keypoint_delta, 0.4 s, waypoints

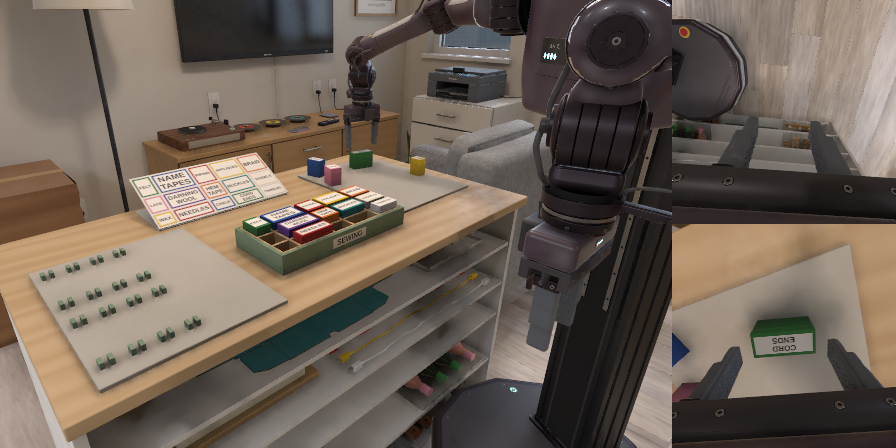R 82 373 1479, 0 100 0, 88 0 47, 86. L 229 299 401, 0 100 0, -72 0 -69, 51. Base. Camera 467, 0 41 91, 100 0 0

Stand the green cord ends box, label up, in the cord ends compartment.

R500534498 L500500500 B500500500
